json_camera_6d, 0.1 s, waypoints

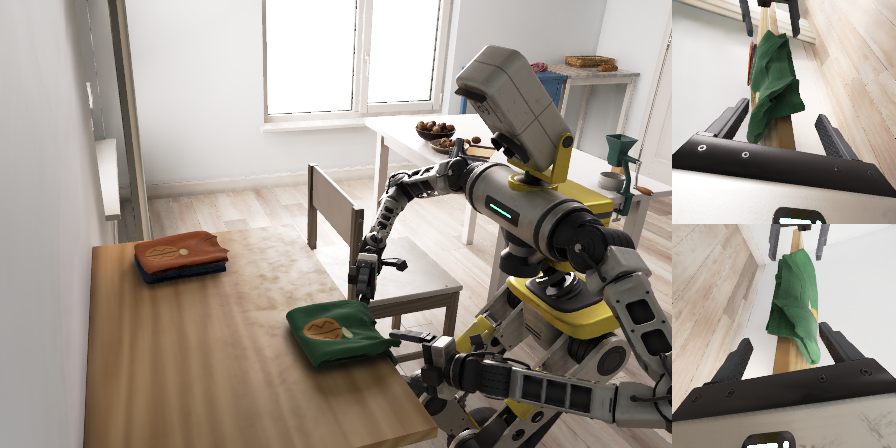R 58 190 1336, -18 62 -77, -1 -78 -63, 93. L 130 271 1157, -76 -3 65, 17 96 24, 92. Base. Camera 710, 3 -91 -41
{"right": {"position": [0.058, 0.190, 1.336], "rotation": [0.983, 0.106, -0.150, -0.011, -0.780, -0.625], "gripper": 0.093}, "left": {"position": [0.130, 0.271, 1.157], "rotation": [0.633, -0.295, 0.716, 0.168, 0.955, 0.244], "gripper": 0.092}, "base": [0.000, 0.000, 0.000]}

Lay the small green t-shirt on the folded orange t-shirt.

{"right": {"position": [0.058, 0.193, 1.332], "rotation": [0.986, 0.092, -0.137, -0.015, -0.777, -0.630], "gripper": 0.093}, "left": {"position": [0.128, 0.269, 1.160], "rotation": [0.645, -0.293, 0.706, 0.171, 0.956, 0.240], "gripper": 0.092}, "base": [0.000, 0.000, 0.000]}
